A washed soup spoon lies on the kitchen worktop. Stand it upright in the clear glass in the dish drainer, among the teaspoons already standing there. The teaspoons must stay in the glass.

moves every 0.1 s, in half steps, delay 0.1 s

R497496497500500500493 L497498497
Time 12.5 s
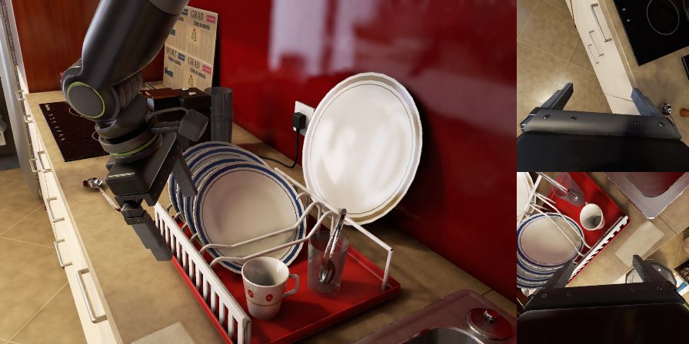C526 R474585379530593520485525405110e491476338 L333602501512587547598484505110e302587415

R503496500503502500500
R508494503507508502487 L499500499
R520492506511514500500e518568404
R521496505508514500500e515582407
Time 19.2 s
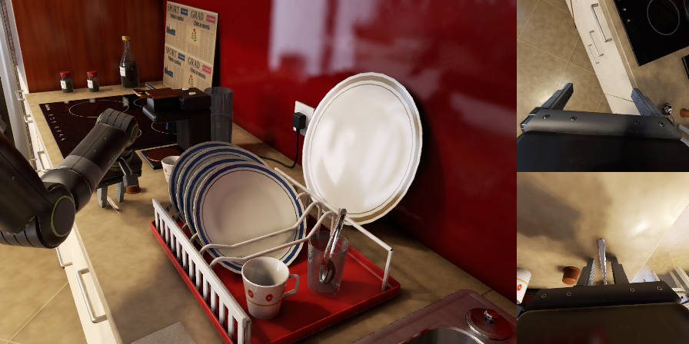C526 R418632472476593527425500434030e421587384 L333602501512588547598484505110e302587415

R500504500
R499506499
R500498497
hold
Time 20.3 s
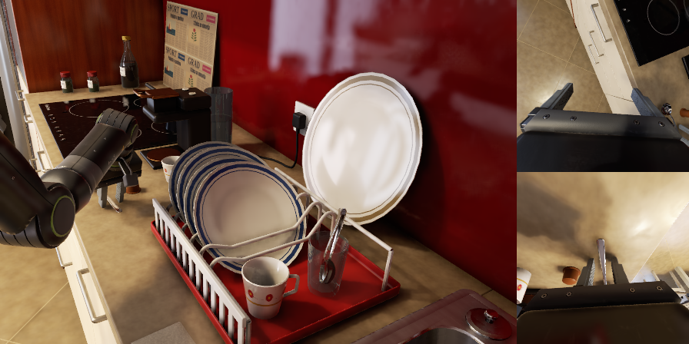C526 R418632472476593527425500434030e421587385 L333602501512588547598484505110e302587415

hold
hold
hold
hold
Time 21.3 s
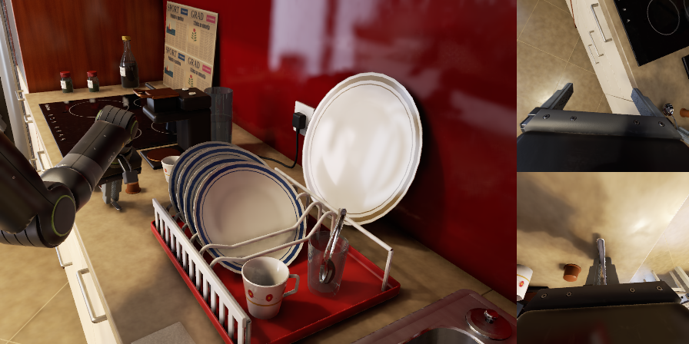C526 R418627472476593527425500434009e421586385 L333602501512588547598484505110e302587415

R500482497
hold
hold
hold
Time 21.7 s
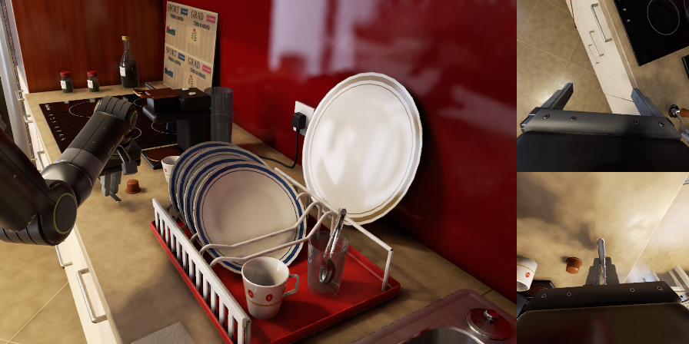C526 R418625472476593527425500434009e421586385 L333602501512588547598484505110e302587415

R506480492504494496500
R515460481507486493500
R531442472510482491500
R548428464513480488500
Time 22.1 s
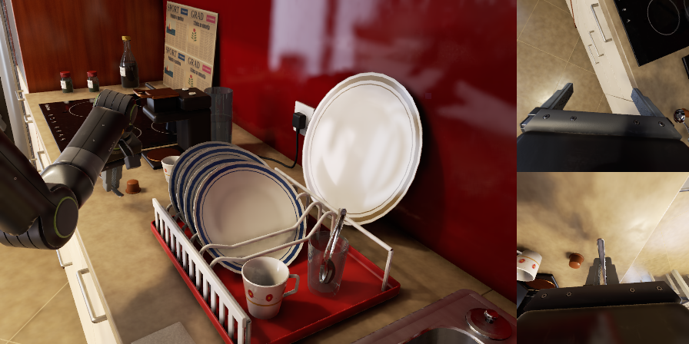C526 R422617469478593530431507428009e424587383 L332602502512588547598483505110e302587415

R565422456515480484500
R581422452515480478500
R590426453512480475500
R595428453511482474500
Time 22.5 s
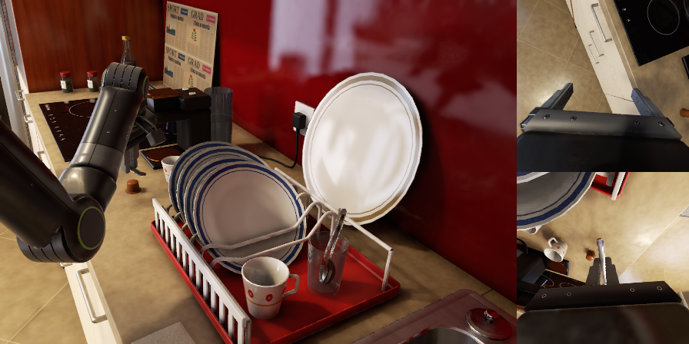C526 R441598458490592538448528419009e439587376 L333602501512588547598483505110e302587415

R597428454510484469500
R599430454507486466500
R599432454504488466500
R599432454501490466500
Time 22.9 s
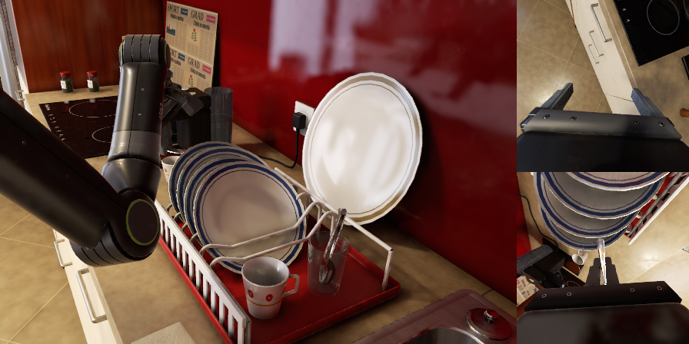C526 R464583448509590542466543416009e460579368 L333602501512588547598484505110e302587415

R599432454499490463500
R600432452497492462500
R600434449494494462500
R600438446492494461500
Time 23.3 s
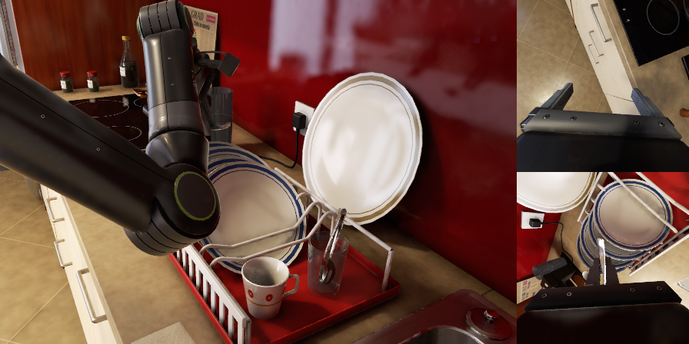C526 R484570439529586541482547414009e479565358 L333602501512588547598484505110e302587415

R600442443489494459500
R599446439486494458500
R599456433482494460500
R600468429478492458500
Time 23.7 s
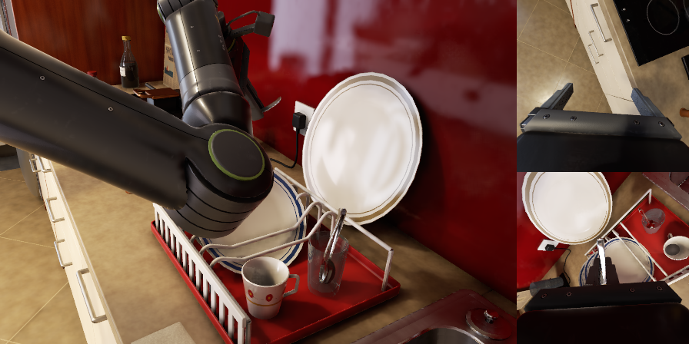C526 R507559426553578534501540408009e492548342 L333602501512588547599484505110e301587415

R599486428473492459500
R596502427472492461500
R585516433473490465500
R569526439474490469500
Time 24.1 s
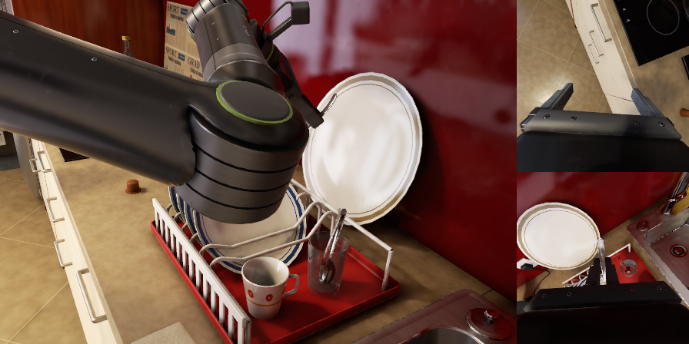C526 R529560411572565524516517403009e495534325 L333602501512588547599484505110e301587415

R549526452481492477500
R531520466488496484500
R515508481493498493500
R502502493
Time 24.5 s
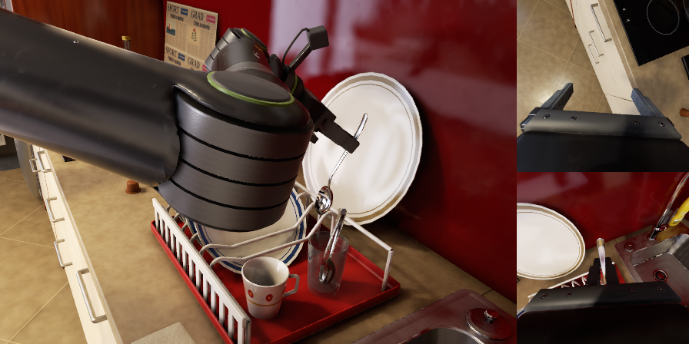C526 R537565403579558520522504403009e495532319 L333602501512588547599484505110e301587415

hold
hold
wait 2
R496496496
R494494497
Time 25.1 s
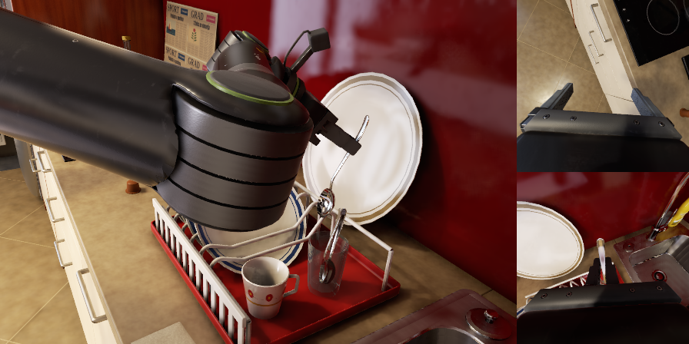C526 R537565403579558520522504403009e495532319 L333602501512588547599484505110e301587415

hold
hold
hold
R496508496500500497508
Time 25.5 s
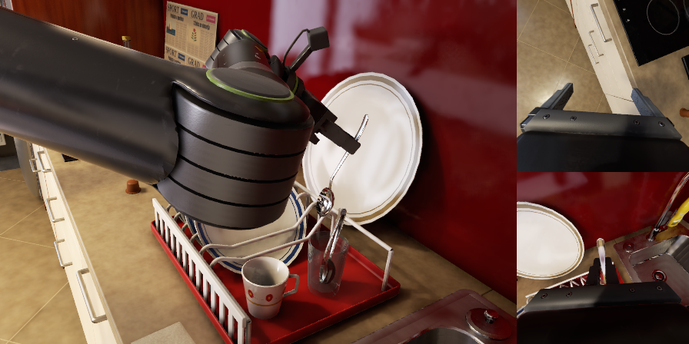C526 R537564403579558520522504403009e495532319 L333602501512588547599484505110e301587415

R496520496
R496532496500500500500
R496542496
R496548496
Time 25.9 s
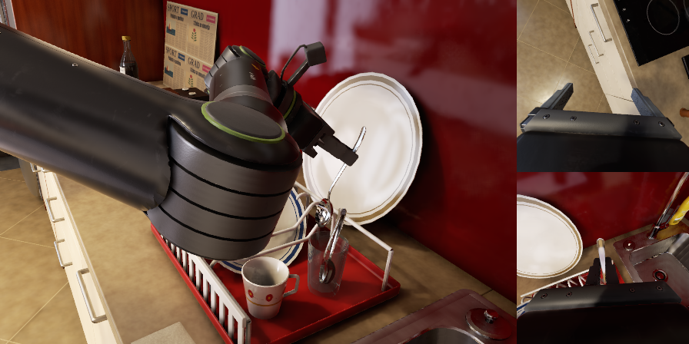C526 R536573403579558520522504402009e492540319 L333602501512588547599484505110e301587415

R496550498
R496550498500500500508
R496548498
R496540498
